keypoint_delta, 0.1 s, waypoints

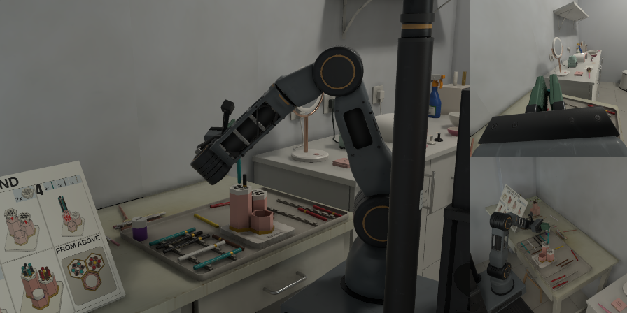R -2 250 1267, 30 -24 92, 95 -1 -31, 9. Base. Camera 537, -1 25 97, 100 2 0

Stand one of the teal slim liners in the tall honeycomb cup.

R500548500504501499495501502 B500500500
